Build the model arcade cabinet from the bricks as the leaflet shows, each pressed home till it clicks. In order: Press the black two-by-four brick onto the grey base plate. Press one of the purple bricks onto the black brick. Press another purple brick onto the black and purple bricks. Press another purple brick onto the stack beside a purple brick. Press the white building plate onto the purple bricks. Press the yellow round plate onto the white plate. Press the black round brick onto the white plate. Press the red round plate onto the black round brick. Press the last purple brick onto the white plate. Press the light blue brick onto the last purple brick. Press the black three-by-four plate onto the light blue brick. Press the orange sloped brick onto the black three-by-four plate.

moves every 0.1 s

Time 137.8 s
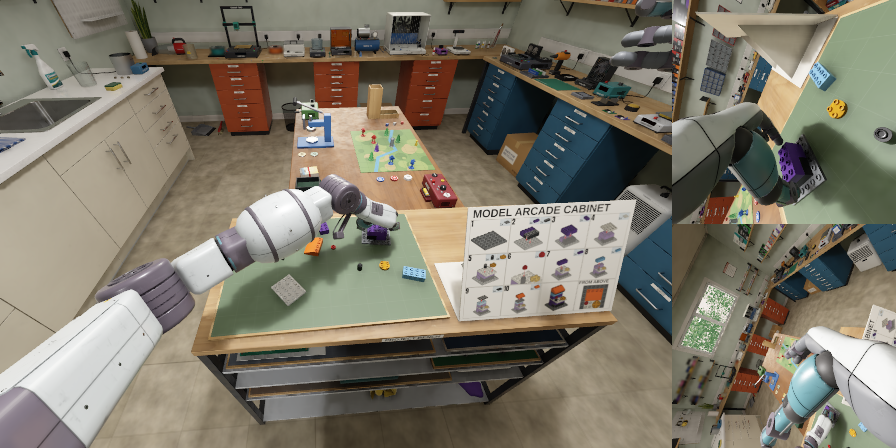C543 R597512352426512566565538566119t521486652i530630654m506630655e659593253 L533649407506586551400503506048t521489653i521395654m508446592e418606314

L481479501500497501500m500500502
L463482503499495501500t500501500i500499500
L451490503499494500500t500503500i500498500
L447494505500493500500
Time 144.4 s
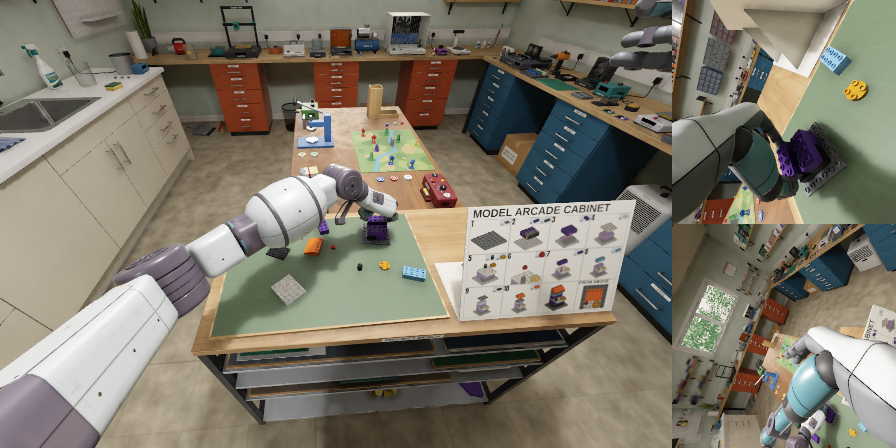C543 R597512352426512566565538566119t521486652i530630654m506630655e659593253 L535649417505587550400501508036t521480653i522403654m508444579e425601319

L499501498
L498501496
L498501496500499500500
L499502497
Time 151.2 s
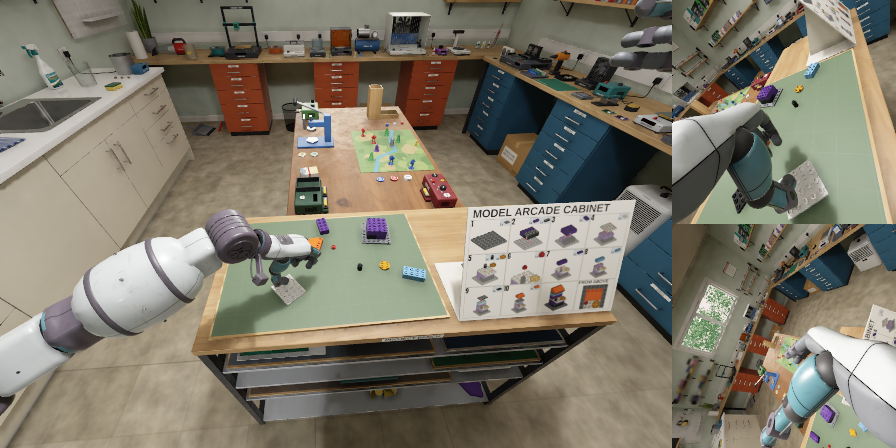C543 R597512352426512566565538566119t521486652i530630654m506630655e659594253 L472650360499600506424503435036t523481641i523403642m508446593e364607273

L482511486496494498500
L490510492497497499500
L495507496498498499500
L497505498
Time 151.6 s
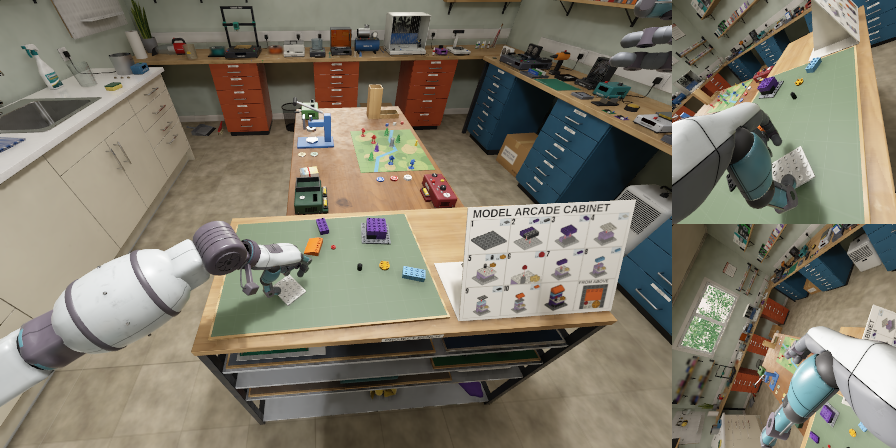C543 R597512352426512566565538566119t521486652i530630654m506630655e659594253 L468653356501600503427502431036t523481641i523403642m508446593e360607266

L498503498500499500500
hold
hold
hold
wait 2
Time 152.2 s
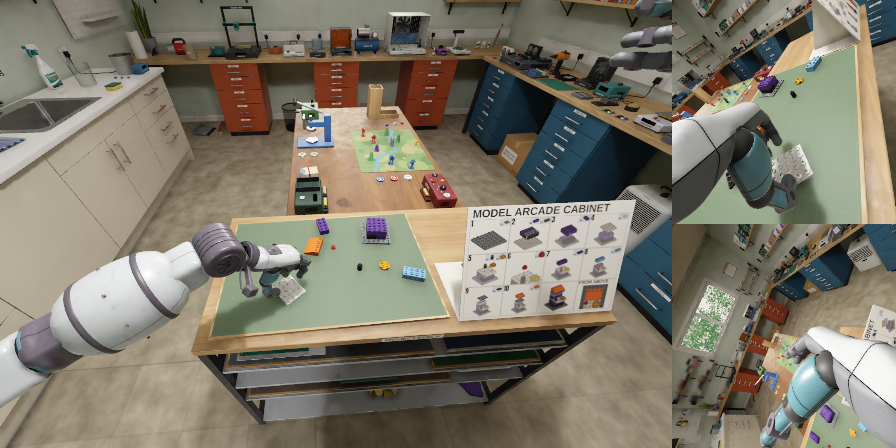C543 R597512353426512566565538566119t521486652i530630654m506630655e659593253 L467654356501600503428502431036t523481641i523403642m508446593e360607265

hold
hold
L500499501
hold
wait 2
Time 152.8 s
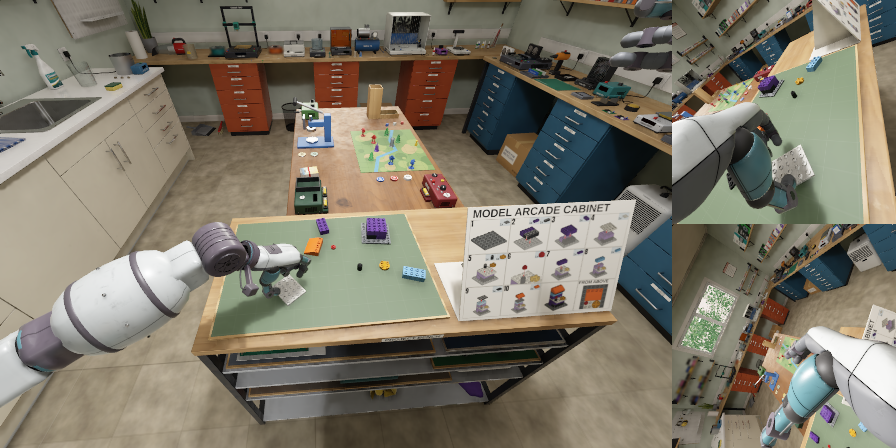C543 R597512353426512566565538566119t521486652i530630654m506630655e659593253 L467654356501600503428502431036t523481641i523403642m508446593e360607265

L500508500
L500515501
L500517501
L500514501
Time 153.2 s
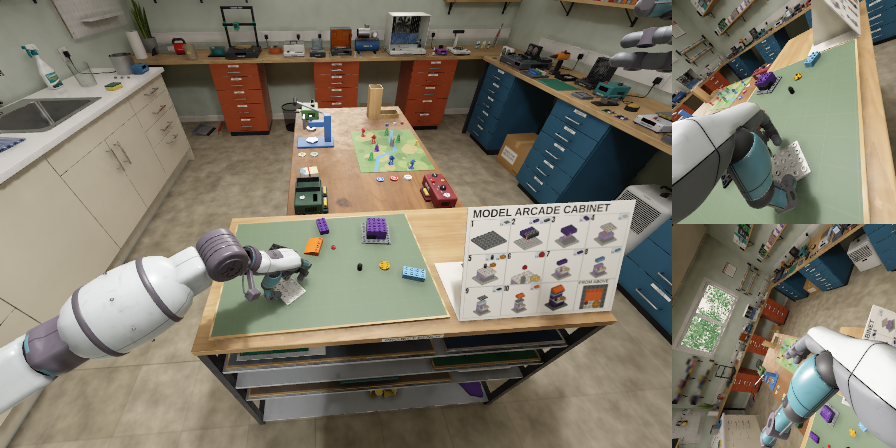C543 R597512352426512566565538566119t521486652i530630654m506630655e659594253 L467659356501600503428502431036t523481641i523403642m508446593e361609265

L500511500
L500507500t500498497i500502497
L500503500t501495493i502505493
L500502500t499500500
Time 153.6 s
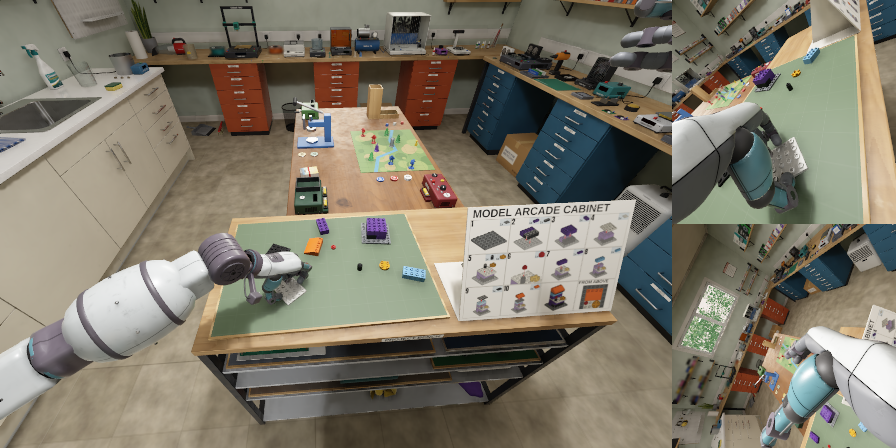C543 R597512353426512566565538566119t521486652i530630654m506630655e659593253 L467662357501600503428502431032t524478636i524405638m508446593e361610264

Lt500501502i500499500
Lt501492498i501507499m500500498
L500499500t502489496i501508499m500500496
L500499500t501493497i501505499
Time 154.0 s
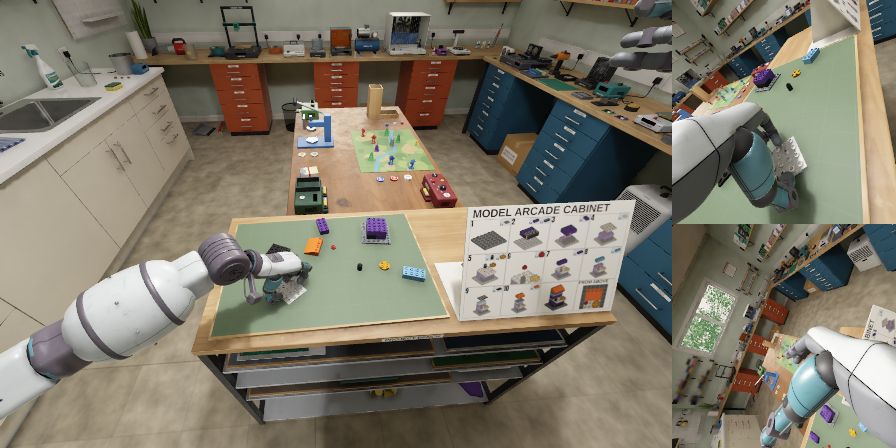C543 R597512353426512566565538566119t521486652i530630654m506630655e659594253 L467662357501600503428502431031t524478637i524407637m508446590e361610264

Lt500493498i500506498m500500497
Lt500493498i501507498m500500497
Lt500492498
hold
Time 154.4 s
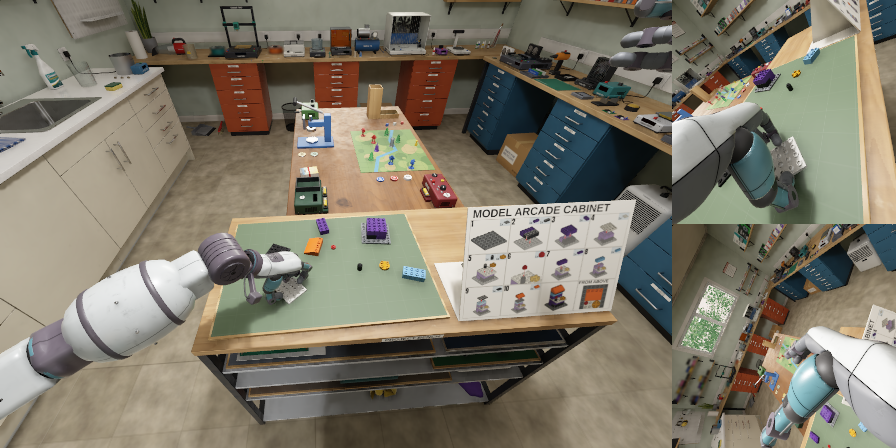C543 R597512353426512566565538566119t521486652i530630654m506630655e659594253 L467662357501600503428502431031t523478637i525407638m509446587e361610264

L500498500t501491498i501509497m500500499
L501492501
L504485503500499500500t501490498i501510497m500500499
L514481511500495500500
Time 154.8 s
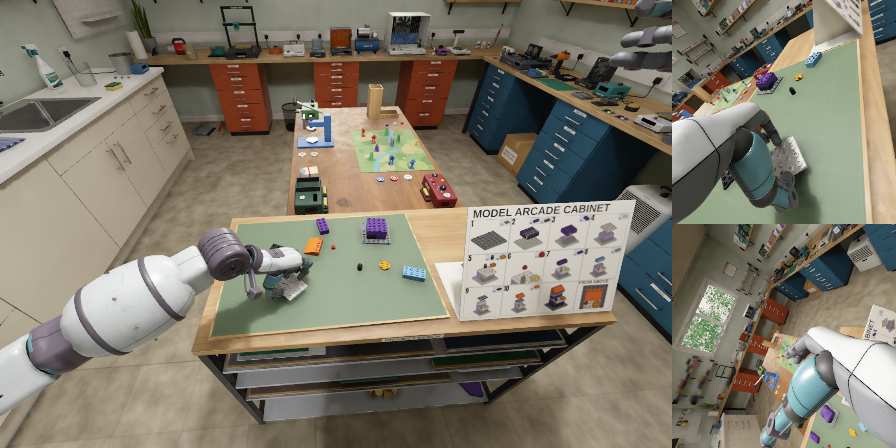C543 R597512353426512566565538566119t521486652i530630654m506630655e659593253 L469657358501600503429502429031t523478637i524407637m509446586e362609265

L524480521499491500500t501488497i501511496m500499498
L534481529500489500500
L539483533500488501500t501487497i502512496
L541486534500487501500
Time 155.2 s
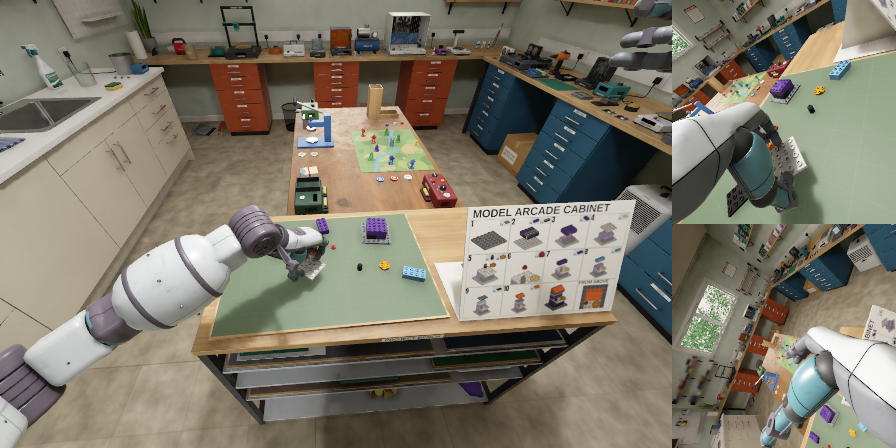C543 R597512353426512567565538566119t521486652i530630654m506630655e659593253 L483650370500600501442501419031t523478637i524407637m509445584e375615278

L541487534501487500500t501485497i502514496m500500499e545509537
L541489534501488500500
L540490535501488501500t501484496i502515495m500500499
L541492534501488501500
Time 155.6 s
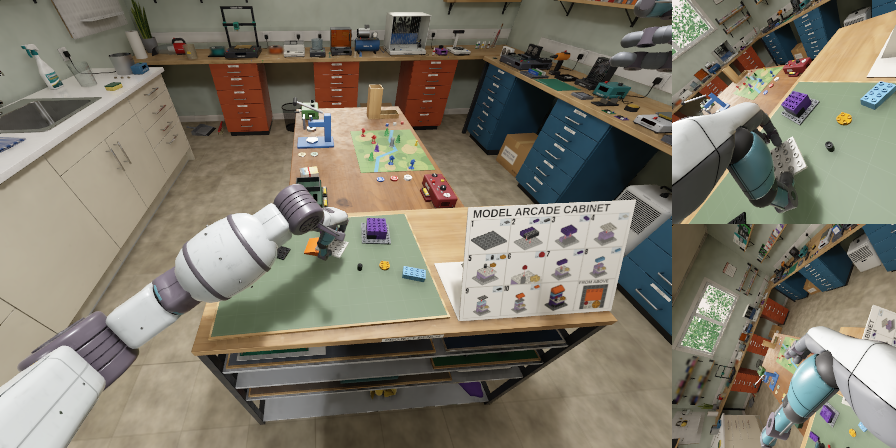C543 R597512352426512567565538566119t521486652i530630654m506630655e659593253 L500645385500600501458501409031t523478637i524407637m509445583e395618294

L542493534501488500500t502483495m500500499
L543495535501488500500t502482495i502516494
L542496535501487501500
L541497534502487501500t502481495i503518494m500500498e553492524
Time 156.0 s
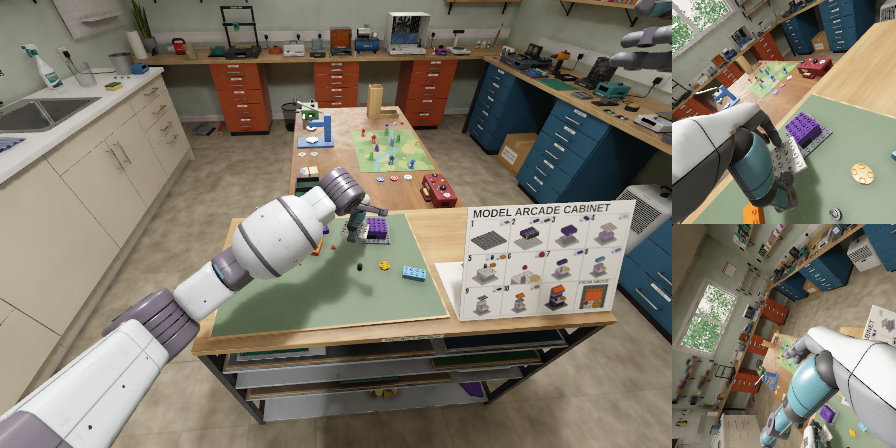C543 R597512352426512567565538566119t521486652i530630654m506630655e659593253 L516643398500600501473501404031t523478637i524407637m509445582e419617306

L540499533502488500500e551490521
L534502529501489500500t502480494i503519493
L528506523501491500500
L518508515502494500500t503479494i503520493m500500499
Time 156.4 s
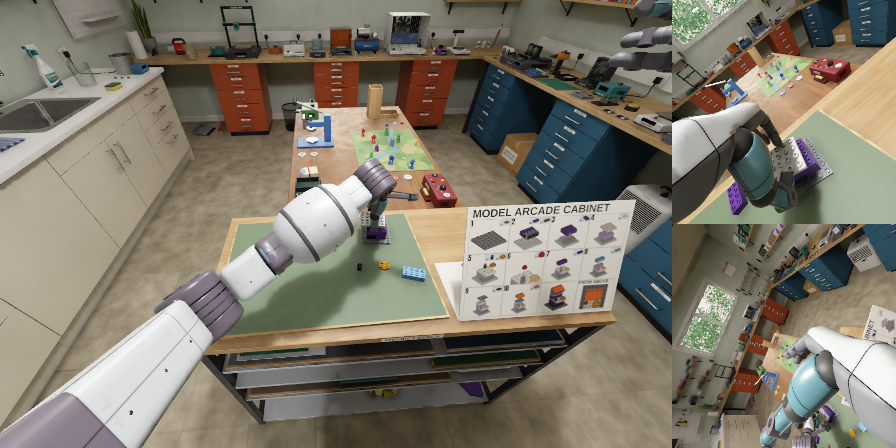C543 R597512353426512567565538566119t521486652i530630654m506630655e659593253 L531644411500600501490501401031t523478637i524408637m509445580e438613313

L509510508502496500500
L503509504t503477493i504521492m500499499
L502506502501499500500
L501503501
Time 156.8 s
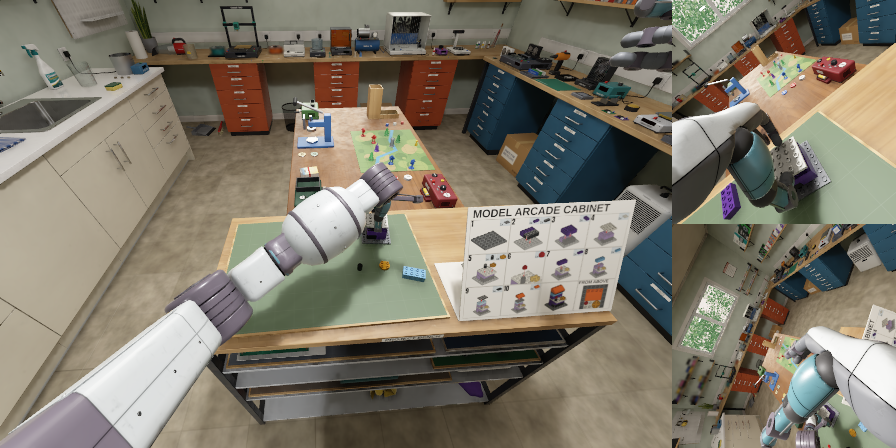C543 R597512353426512566565538566119t521486652i530630654m506630655e659593253 L533647413499600502493502400032t523478637i525408637m509444579e443614314

hold
L500501501
hold
hold
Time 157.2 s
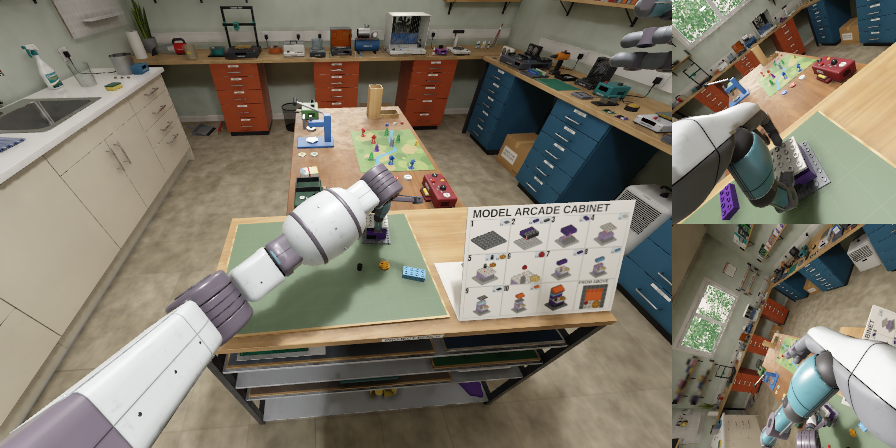C543 R597512353426512566565538566119t521486652i530630654m506630655e659594253 L533648413499600503493503400032t523478637i525408637m509444579e443614313

hold
hold
L499503500501498501500
L499506500501497501500
L499506499501498501500
